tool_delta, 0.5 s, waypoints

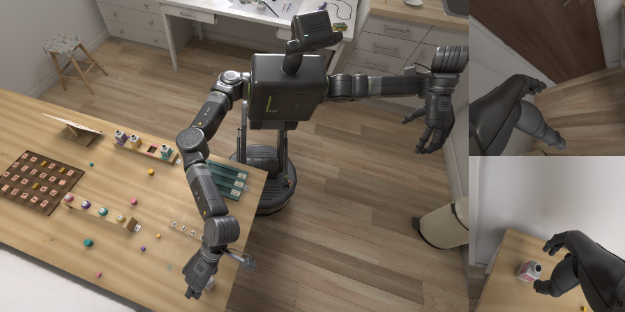R -68 789 72, 0 100 0, -60 0 -80, 57, tips 15 11 124, 24 83 126, 6 84 126, -10 40 66, -21 40 59. L 574 566 457, 0 100 0, 0 0 100, 96, tips 15 12 123, 21 -106 124, 4 -106 125, -13 -107 122, -28 -104 102. Base. Camera 901, 2 84 55, 100 -2 0

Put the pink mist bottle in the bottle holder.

R500499539500500500480t500510500i500489500m500488500r500500500l500500500 L500500500 B500500500
